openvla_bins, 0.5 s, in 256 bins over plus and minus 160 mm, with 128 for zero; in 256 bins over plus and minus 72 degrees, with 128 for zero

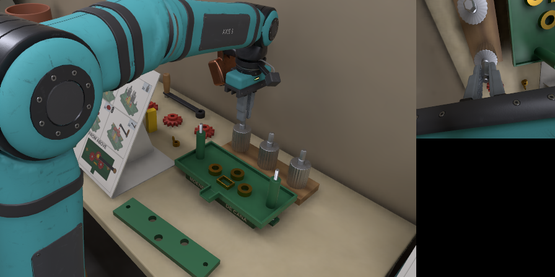R 90 -60 904, -5 82 57, -72 37 -59, 12. Base. Camera 591, 4 -82 -57

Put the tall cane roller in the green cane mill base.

121 127 50 127 153 146 0 128 128 128
